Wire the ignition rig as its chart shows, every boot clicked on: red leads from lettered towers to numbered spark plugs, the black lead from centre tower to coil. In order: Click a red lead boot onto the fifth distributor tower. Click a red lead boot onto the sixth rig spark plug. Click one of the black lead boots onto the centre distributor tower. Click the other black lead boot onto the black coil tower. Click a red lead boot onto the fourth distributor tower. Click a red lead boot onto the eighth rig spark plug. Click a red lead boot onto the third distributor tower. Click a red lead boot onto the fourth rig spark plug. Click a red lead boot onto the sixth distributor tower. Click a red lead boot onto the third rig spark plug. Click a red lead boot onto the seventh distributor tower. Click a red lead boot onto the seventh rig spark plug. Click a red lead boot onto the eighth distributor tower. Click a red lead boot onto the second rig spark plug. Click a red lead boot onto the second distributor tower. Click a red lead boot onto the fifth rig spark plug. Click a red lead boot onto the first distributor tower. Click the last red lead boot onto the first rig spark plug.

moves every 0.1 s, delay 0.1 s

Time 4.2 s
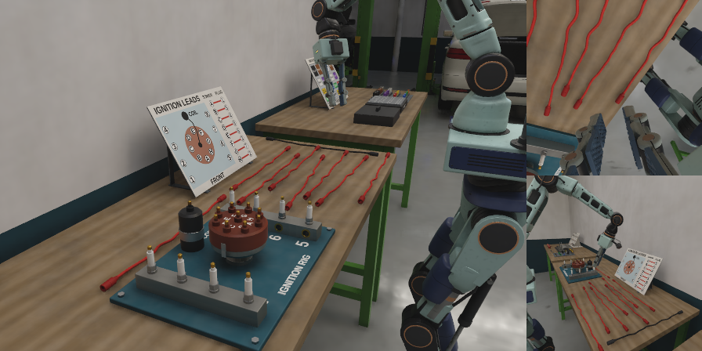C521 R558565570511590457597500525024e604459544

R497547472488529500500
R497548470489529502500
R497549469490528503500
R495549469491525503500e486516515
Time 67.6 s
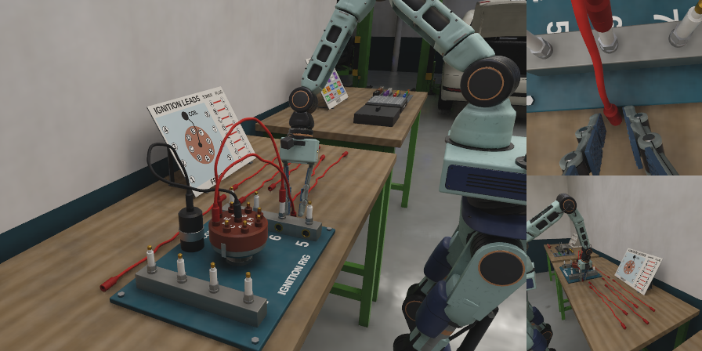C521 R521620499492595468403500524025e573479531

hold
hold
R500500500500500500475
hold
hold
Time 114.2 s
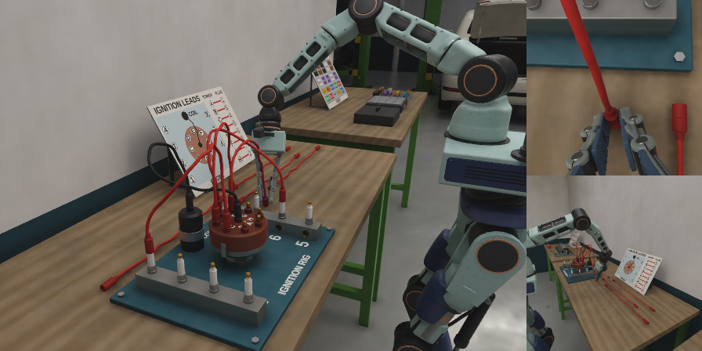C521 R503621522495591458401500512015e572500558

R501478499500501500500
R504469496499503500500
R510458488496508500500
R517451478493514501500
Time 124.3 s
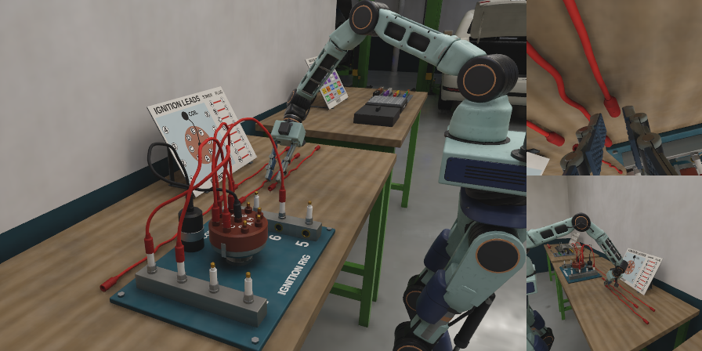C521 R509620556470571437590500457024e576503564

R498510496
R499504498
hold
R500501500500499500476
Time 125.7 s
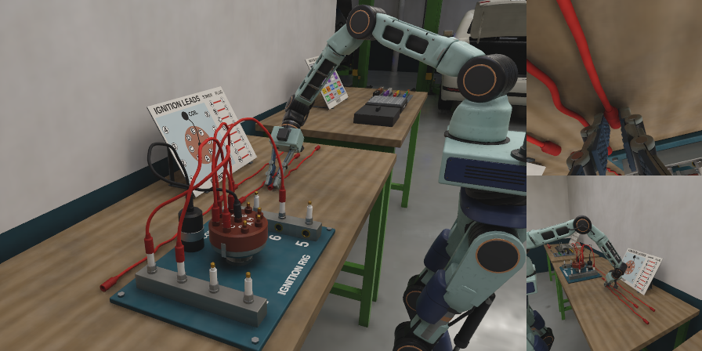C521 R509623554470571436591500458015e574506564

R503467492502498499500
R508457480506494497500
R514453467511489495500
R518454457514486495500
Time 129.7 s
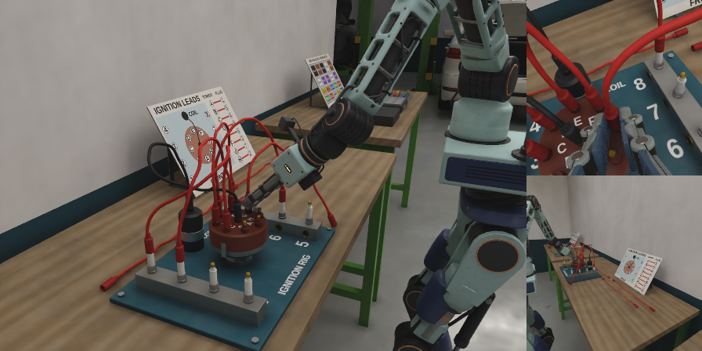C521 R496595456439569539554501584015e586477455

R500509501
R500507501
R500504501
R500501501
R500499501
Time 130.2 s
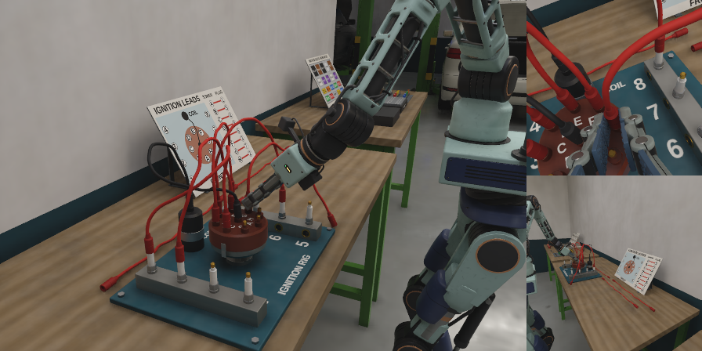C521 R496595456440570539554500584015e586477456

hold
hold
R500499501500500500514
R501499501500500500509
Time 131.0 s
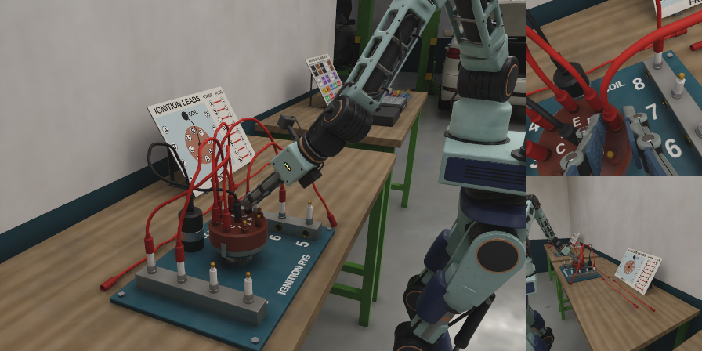C521 R496595457440571538554500584024e586476457

R508491495
R514485491
R522480490500500499500
R531475490499499497500
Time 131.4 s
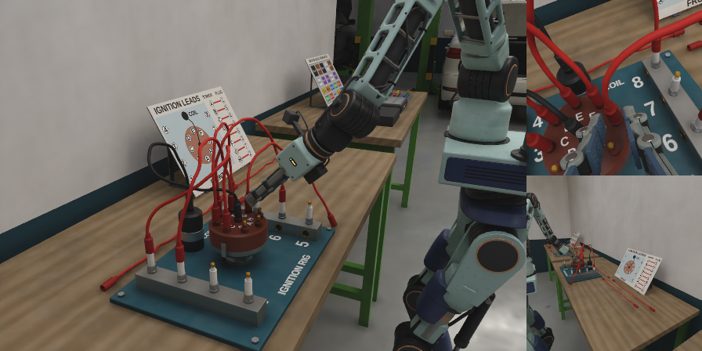C521 R499591455440571538554500584024e589473458

R543476494496497493500
R555482503493494487500
R559491514491492483500
R557499520490492481500
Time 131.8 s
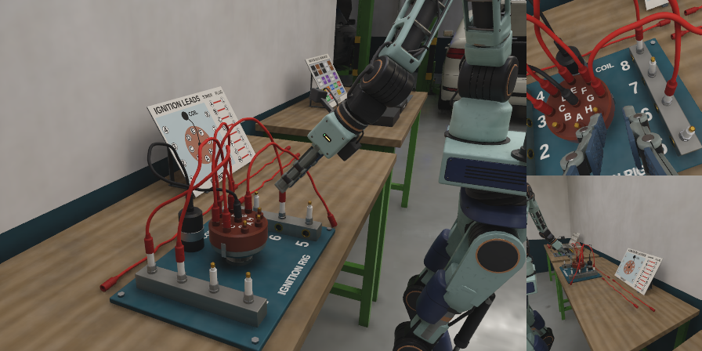C521 R517581452446579531549500587024e600460469

R547503518492493482500
R533504514495494486500
R518503508497497492500
R508502503499499496500
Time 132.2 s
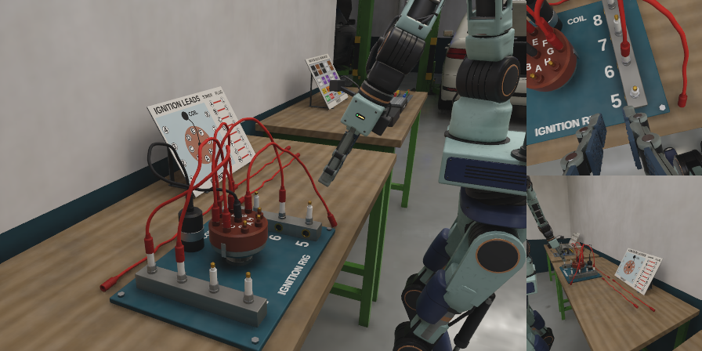C521 R537581459462591516540501592024e609451486

hold
hold
hold
B501498500
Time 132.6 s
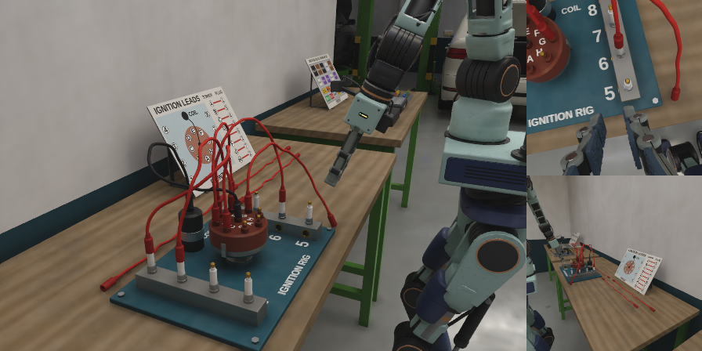C521 R540581460466593514538500592024e610451487

B503493500
B506485500
B509478500
B511472500
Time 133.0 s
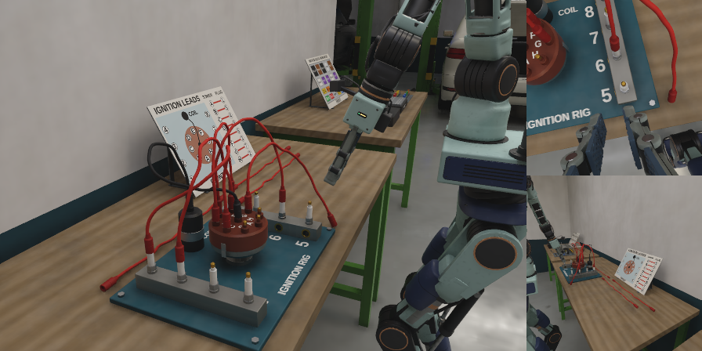C521 R540582463466593514539500592024e610451490

B513469500
B513469500
B512471500
B510475500
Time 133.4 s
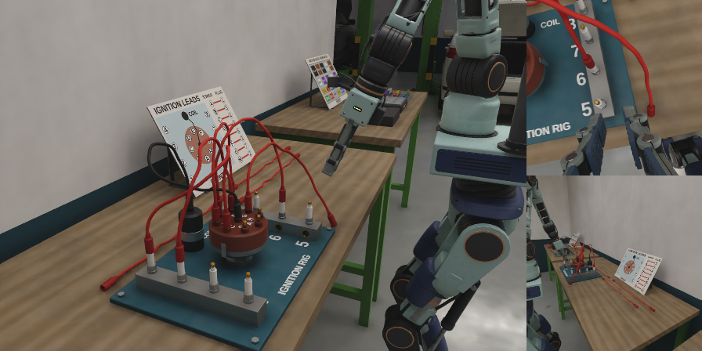C521 R540581477466593514539500592024e611451504

B508481500
B505488500
hold
hold
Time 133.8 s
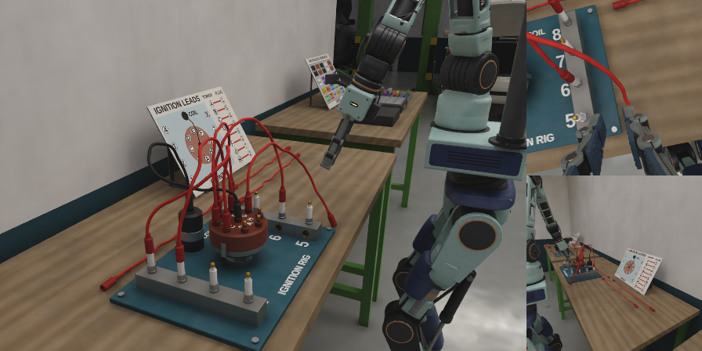C521 R541581487466593514539500592024e611451514

hold
hold
hold
R502503500499502499500
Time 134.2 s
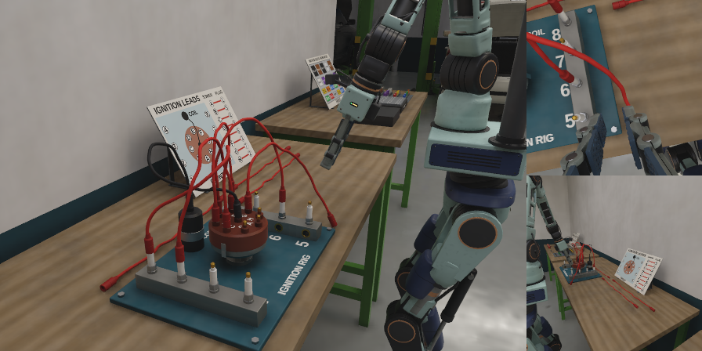C521 R541581487466593514539500592024e611451513

R505508500499504498500
R509516500498507496500
R512524501497510495500
R514534502497513494500
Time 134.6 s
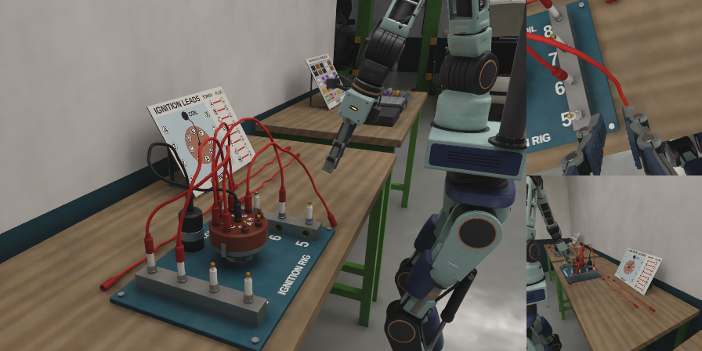C521 R543585487470594514544500590024e609452512

R514539502496513493500
R507534502497509495500
R501525503
R500512502
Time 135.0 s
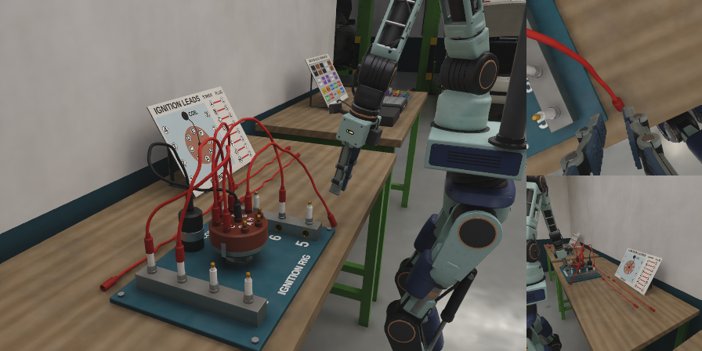C521 R548600488481597514559500581024e599457506

hold
hold
R499500500
R500502499
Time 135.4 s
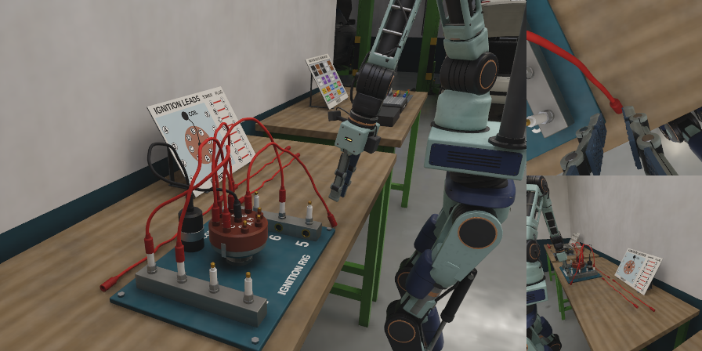C521 R548603488481597514559500581024e597459504

R503509499501498501500
R507517498501495502500
R508527498502494504500
R505532499503493504500
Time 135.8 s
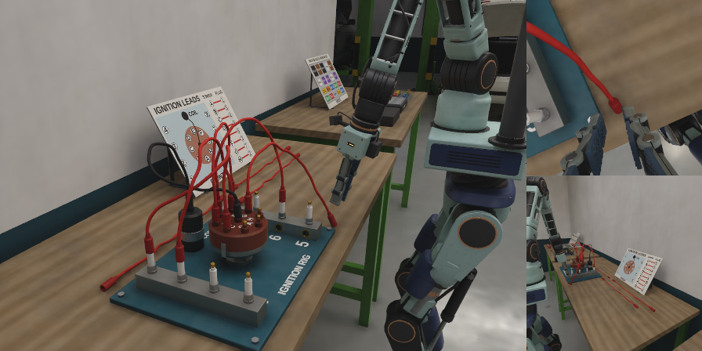C521 R549607488479597514556500583024e597461501

R498529502502495503500
R492522505
R491514505
R494509504
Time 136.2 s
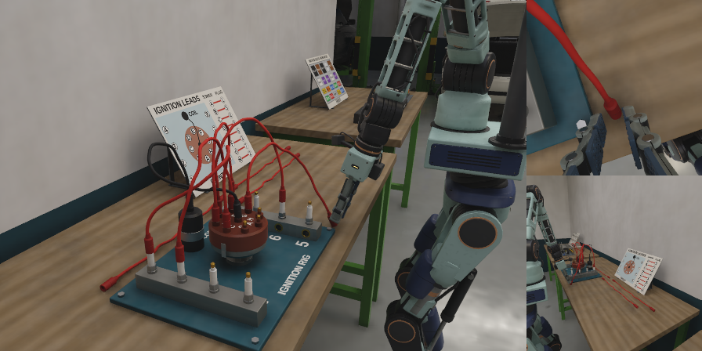C521 R549618488475595515551500586024e596469485

R497504502
hold
hold
R500500500500499500476
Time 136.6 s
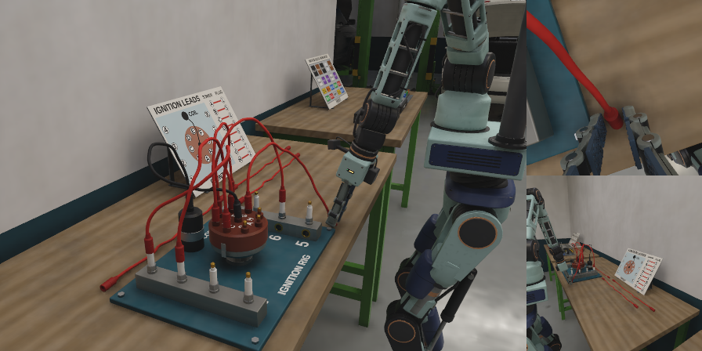C521 R547621490474595515551500586024e594472483

hold
hold
hold
hold
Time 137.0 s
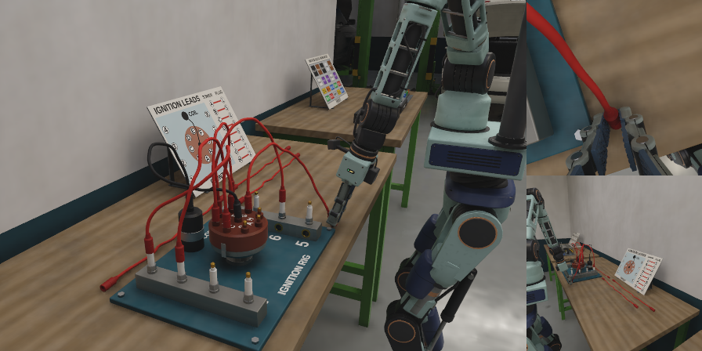C521 R547621490474595515550500587015e594472483

hold
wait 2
R500495500
R499489500
R499480500500501500500
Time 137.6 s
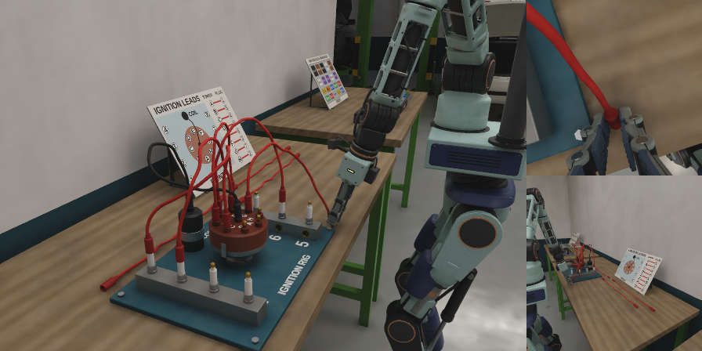C521 R547621490474595515550500587015e595471484

R497470499501501501500
R489457496502501502500
R480449495502501503500
R473445495502499503500
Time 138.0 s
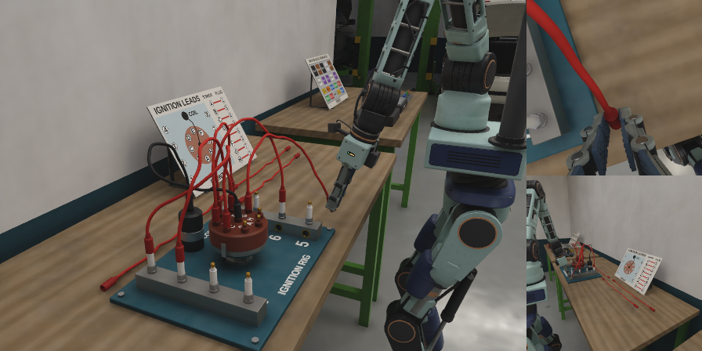C521 R545608489472595516551500586015e598462495

R469446497501495502500
R472452501500485498500
R476458507498477494500
R482468511497472492500
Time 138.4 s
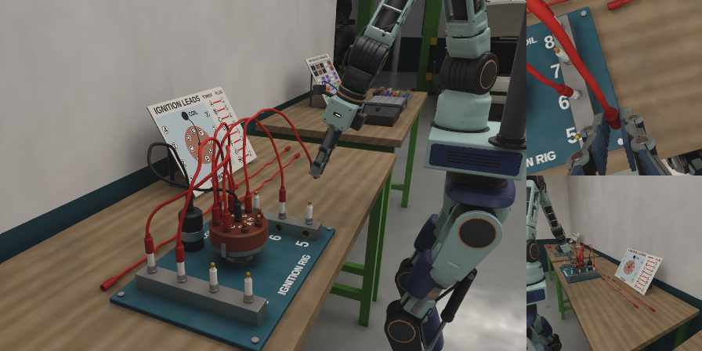C521 R534587488469594516546500589015e604454510

R487477512498468491500
R489484512499465491500
R492490512500465492500
R493496510501464495500
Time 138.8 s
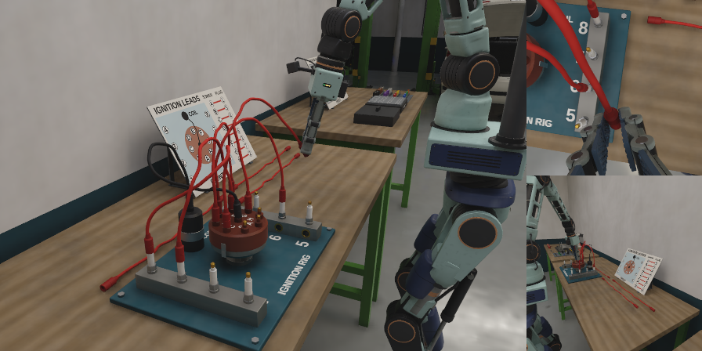C521 R527574493479598499497500600015e605452524

R493500508501463499500
R492504506499463502500
R489508504497464505500
R484512500493465508500
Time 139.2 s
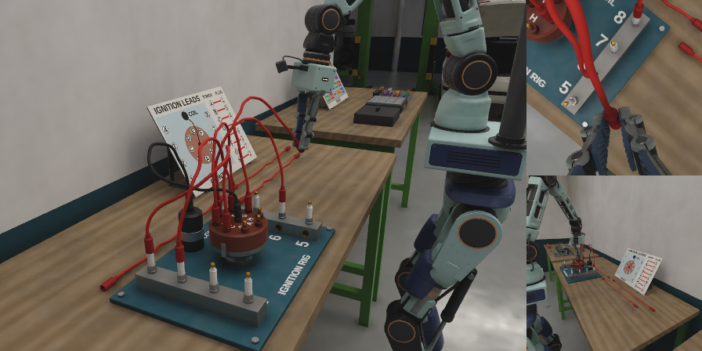C521 R524573496485598490446501584015e600453531

R479514497488467510500e477515541
R470516494482472512500
R461516491476479514500
R457518489475485513500
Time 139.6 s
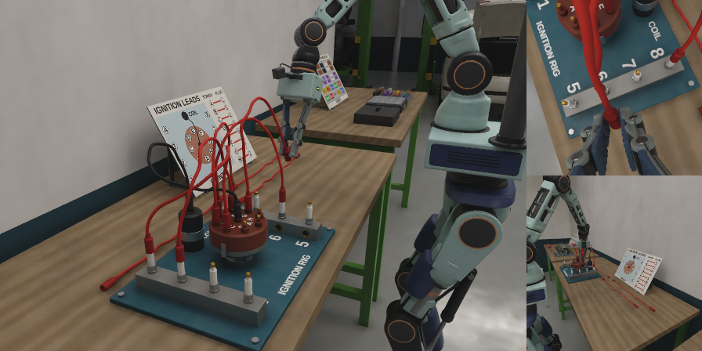C521 R515579495482592466413501550015e590460547

R460520490476491511500
R472524492482495508500
R486525496491498505500
R496521497497500502500
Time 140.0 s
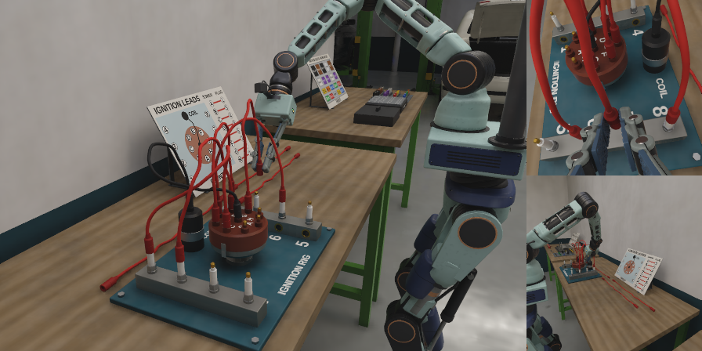C521 R499588491477573436406501534015e576486576

R500514498
R501508499
R501504500
hold
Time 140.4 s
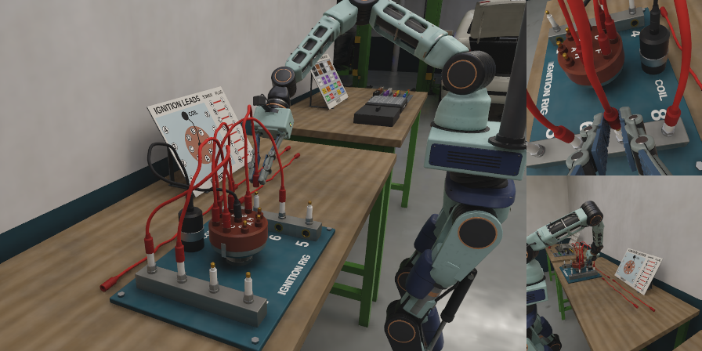C521 R498594491476571433406500534015e573493579

hold
R500505500
R500510499
R500512499
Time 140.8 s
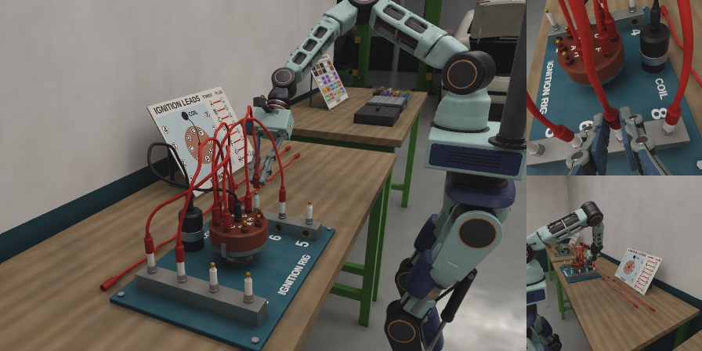C521 R498595491476571434406500534015e573494579

R500512500
R500512501
R500513501
R500512501
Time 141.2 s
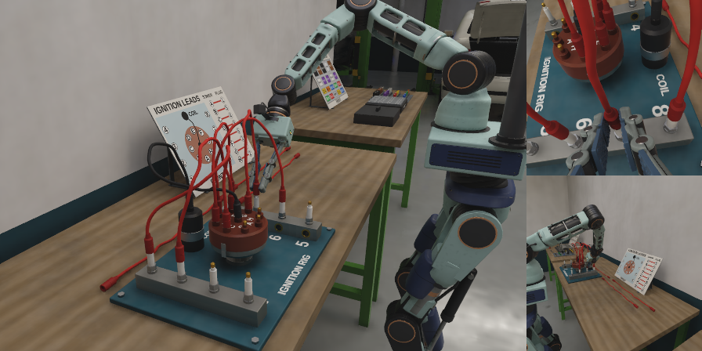C521 R498599490476570433406500534015e571498580

R500512501
R500509501
hold
R500506501
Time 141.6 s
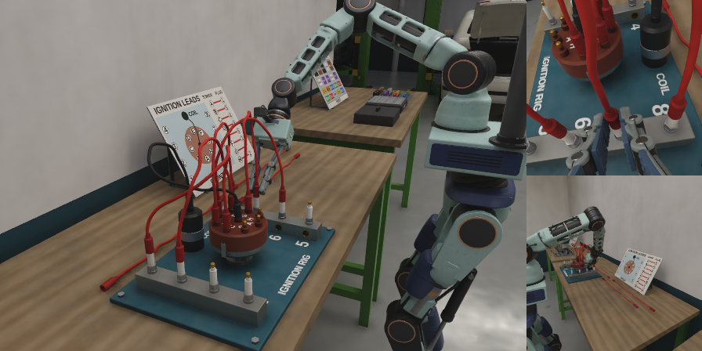C521 R498601490475570433406500534015e571499581

R500504501
R500501501
R500498501
hold
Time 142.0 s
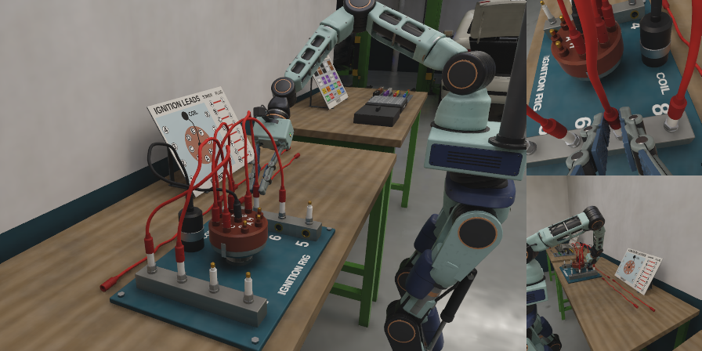C521 R498601490476570433406500534015e571499580

hold
R500498501500500500514
R500498501500500500509
hold
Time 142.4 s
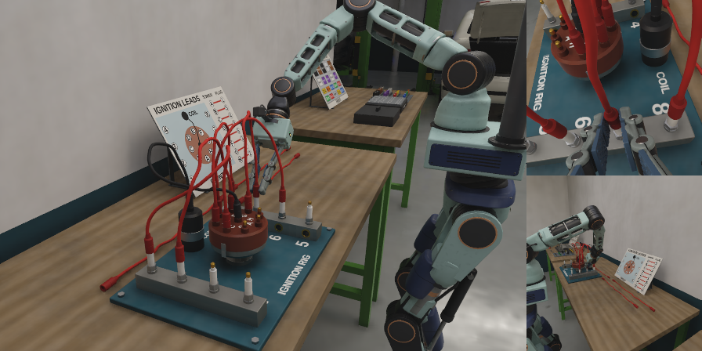C521 R498600490476571433406500534018e571498579

hold
R500499501
R501496503
R503491508e507491502
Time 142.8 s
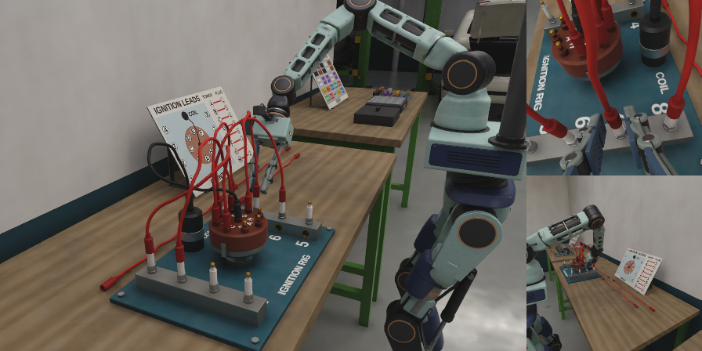C521 R498600491476571434406500534024e571497580

R506486514
R508481523502504499500
R509476534506511498500
R509480538510518495500
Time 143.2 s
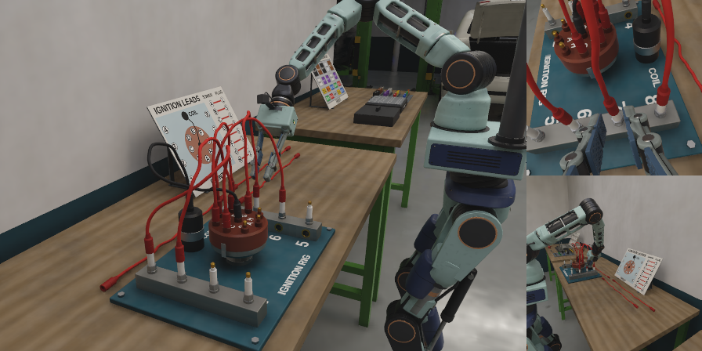C521 R501593499473572436408500539024e577491581

R507489538513526491500
R505498535514530488500
R503500532514532487500
R501501528512532486500e502475431
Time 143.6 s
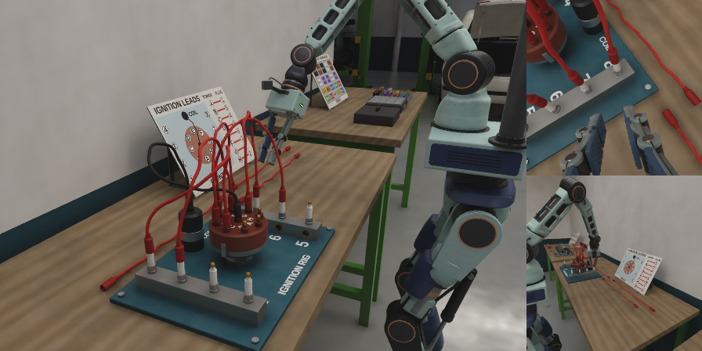C521 R504589515465586464430501571024e587468564

R499503525511533485500e496488440
R499506523509534484500
R497507519507535483500
R496509515505534483500
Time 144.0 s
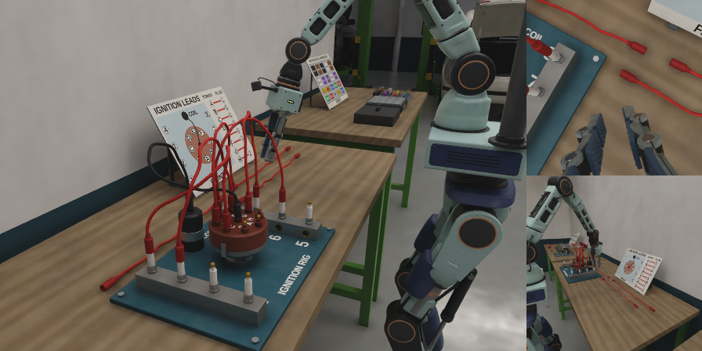C521 R504591526475597491473502596024e586462539

R496512512503534484500
R496513510500535484500
R496512509498535485500
R495511509495534485500
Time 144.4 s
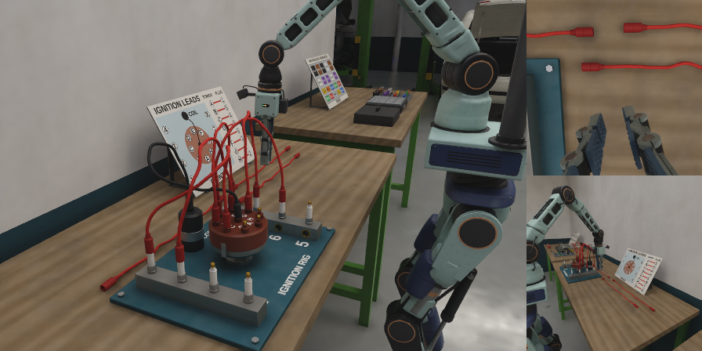C521 R503595531498600499524501597024e575470529

R495512508493534486500
R495512510491535487500
R495512509490535489500
R495511509489534491500
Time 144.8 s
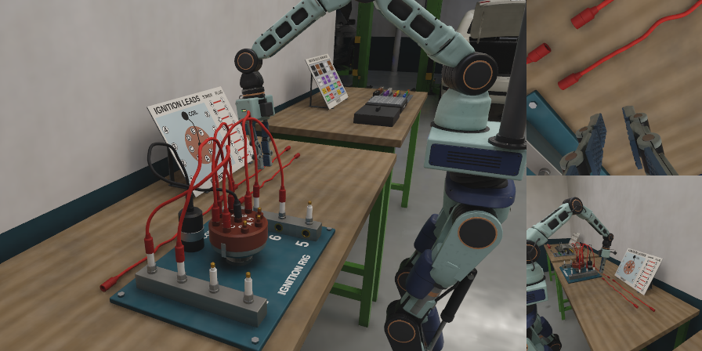C521 R500600535515598485570500572024e564482533

R495512508487535492500
R494512508485534494500
R493512508484534495500
R493511508484534498500
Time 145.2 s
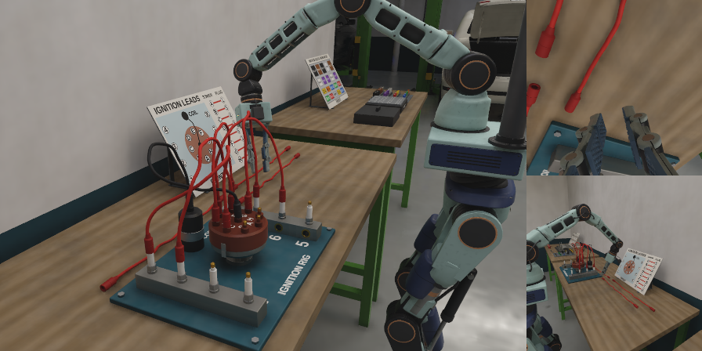C521 R498605538512590458596500527024e559491545

R493512508484535500500
R492512508485535501500
R492513506486533503500
R493512504488527504500
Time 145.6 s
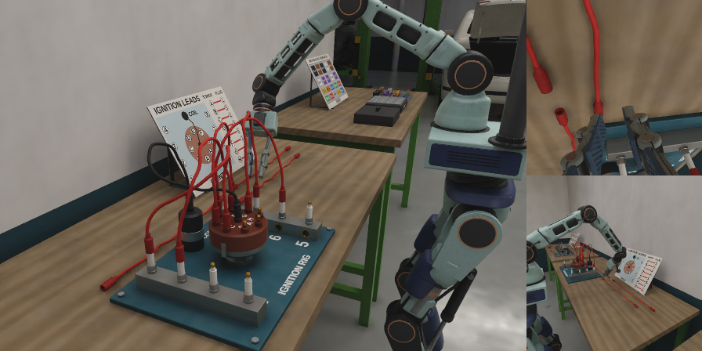C521 R495610541485578439597500476024e562493559

R495509502493518503500
R497506499497510502500
R499503498
hold
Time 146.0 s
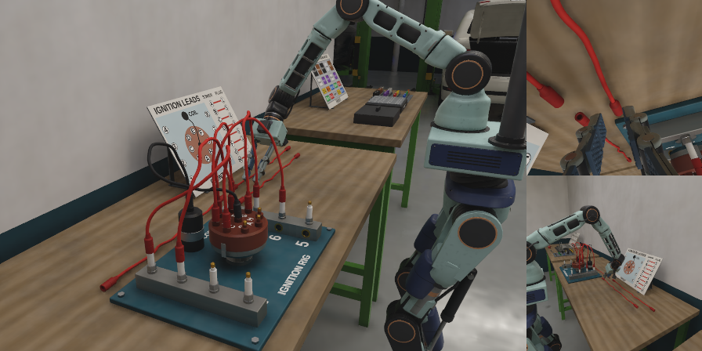C521 R493614541467571438589500453024e565494567

hold
hold
R497502493500499500500
R492504485501498500500
R488508477501497499500
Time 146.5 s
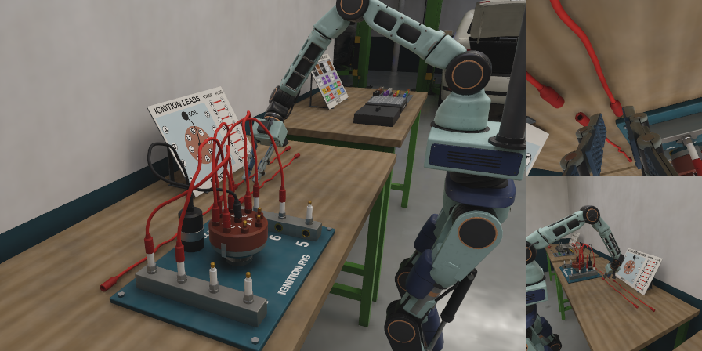C521 R492614541467571438589500454024e565494567

R487512474502497499500
R489516478502498499500
R493517485501499500500e489514490
R496515492
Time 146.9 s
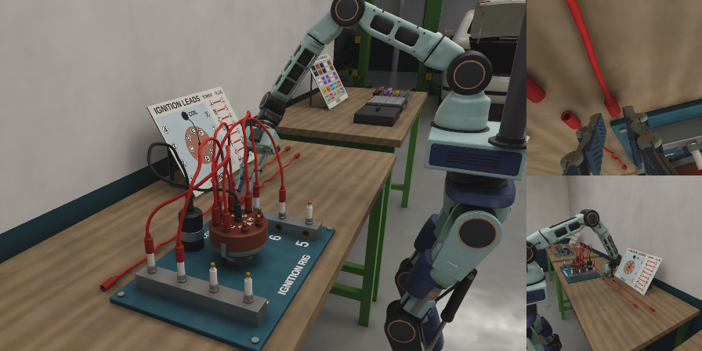C521 R487619531471573438591500458024e560499562

R498510497
hold
R500501499
hold
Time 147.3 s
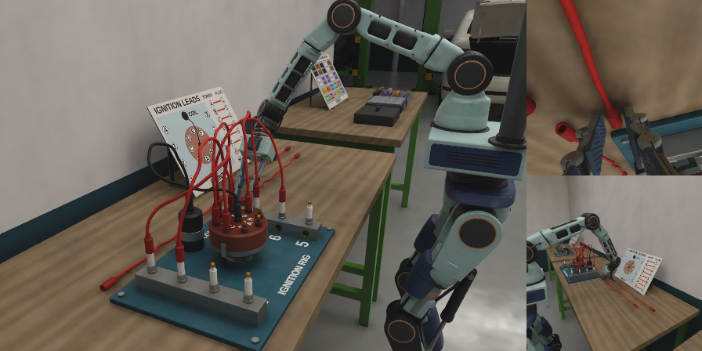C521 R486624529471573438591500458024e558502560

R500500500500500500476
hold
hold
hold
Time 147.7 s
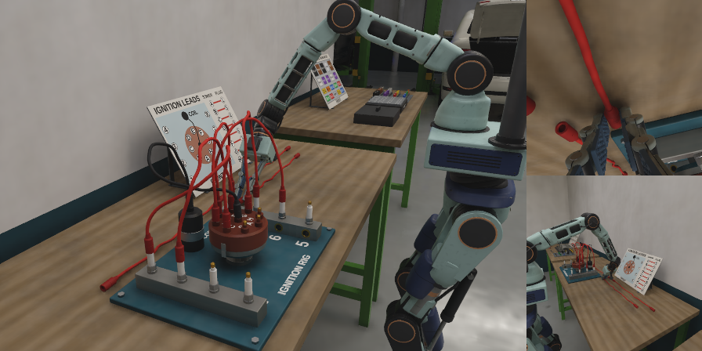C521 R486624529471573438591500458016e558502560

hold
hold
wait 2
R500495500
R501489500
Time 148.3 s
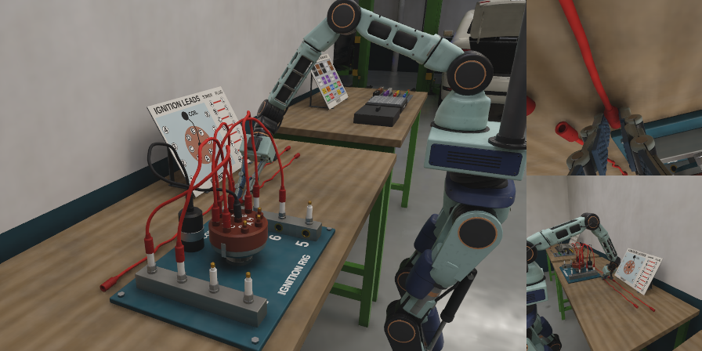C521 R486624529471573438591500458015e558502560

R502477499500499500500
R505467497500498500500
R516456492501494499500
R528450486502490499500
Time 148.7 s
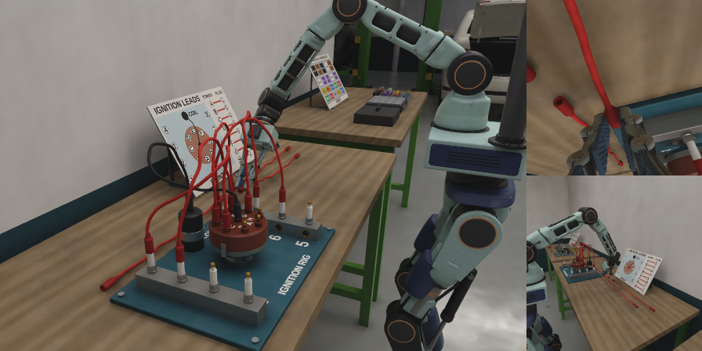C521 R488612528472573438592501460015e561495559

R537451480505486498500
R542456474508484497500
R545463470514482496500
R547467467520481496500
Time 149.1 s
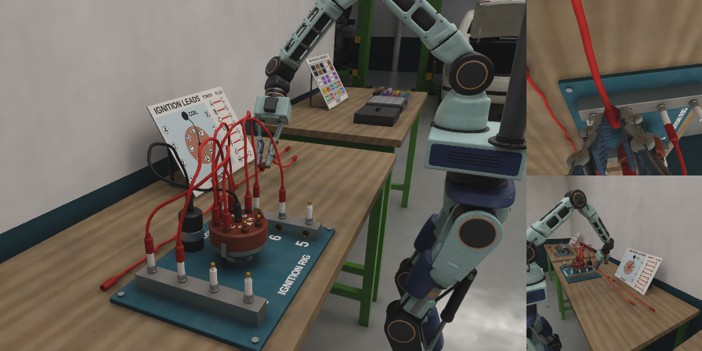C521 R504592519486580441598502479015e572476549

R546472465524481497500
R544475463527481498500
R540477461529480500500
R534478459529479502500
